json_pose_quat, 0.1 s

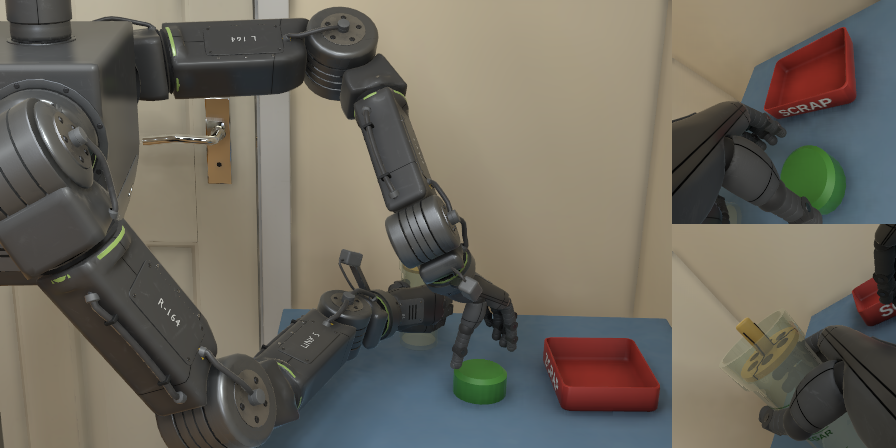R 494 242 897, 17 97 -16, 98 -17 1, 25, tips 13 16 103, 19 55 105, 3 52 104, -10 58 101, -21 68 92. L 548 73 879, 0 1 -100, -85 -53 -1, 76, tips 13 5 105, 18 -83 106, 4 -83 105, -11 -84 102, -23 -84 88. Base. Camera 287 -1091 1466, 6 94 -34, 100 -6 1
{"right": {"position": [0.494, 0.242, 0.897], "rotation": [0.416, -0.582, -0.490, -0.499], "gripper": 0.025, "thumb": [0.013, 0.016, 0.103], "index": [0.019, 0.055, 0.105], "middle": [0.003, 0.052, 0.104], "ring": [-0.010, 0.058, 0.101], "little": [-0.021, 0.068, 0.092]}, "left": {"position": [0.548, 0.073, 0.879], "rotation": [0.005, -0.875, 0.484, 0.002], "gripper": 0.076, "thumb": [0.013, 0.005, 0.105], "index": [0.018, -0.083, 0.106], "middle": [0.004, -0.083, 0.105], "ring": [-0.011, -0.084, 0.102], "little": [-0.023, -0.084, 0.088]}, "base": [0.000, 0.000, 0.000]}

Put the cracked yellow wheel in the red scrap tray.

{"right": {"position": [0.494, 0.241, 0.893], "rotation": [0.416, -0.582, -0.490, -0.498], "gripper": 0.009, "thumb": [0.011, 0.040, 0.098], "index": [0.017, 0.039, 0.100], "middle": [0.004, 0.046, 0.102], "ring": [-0.010, 0.053, 0.100], "little": [-0.020, 0.067, 0.092]}, "left": {"position": [0.549, 0.074, 0.878], "rotation": [0.004, -0.875, 0.484, 0.003], "gripper": 0.075}}
